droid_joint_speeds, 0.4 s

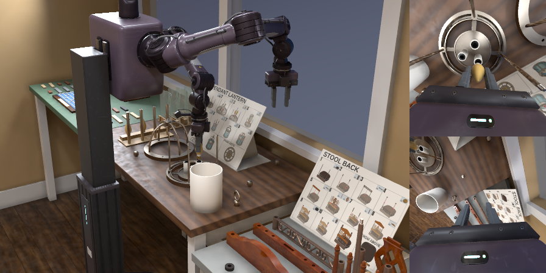R joints 126 52 -128 97 -79 19 61, 500 -327 365, 0 0 -100, 93 -38 0, 38. L joints 80 3 -116 97 -65 -13 142, 325 -37 121, -1 0 -100, 67 74 0, 30. Torso joints 926. Base. Camera -725 -1724 990, 50 78 -38, 84 -54 0

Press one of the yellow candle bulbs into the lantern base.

[0.00, 0.00, 0.00, 0.00, 0.00, 0.00, 0.00, 0.66, 0.00, 0.02, 0.00, 0.02, 0.00, -0.01, 0.00, 1.00, 0.000, 0.000, 0.000, 0.000]
